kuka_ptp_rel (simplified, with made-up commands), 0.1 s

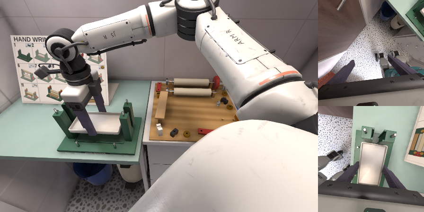R joints 111 30 -115 87 -71 78 11, 514 -166 958, 0 0 -100, 64 -77 0, 89. L joints -12 129 43 110 135 -98 42, 335 286 1176, 0 0 -100, 0 -100 0, 128. Torso joints 358. Base. Head -48 42. Camera 127 -62 1334, 50 -55 -67, -74 -67 0

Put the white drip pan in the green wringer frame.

R: PTP_REL {A1 -0.88, A2 -0.15, A3 -0.35, A4 0.04, A5 -0.66, A6 -0.93, A7 0.25}
R: GRIP(78.1)
L: PTP_REL {A1 0.04, A2 -0.06, A3 -0.02, A4 0.03, A5 -0.02, A6 -0.02, A7 0.00}
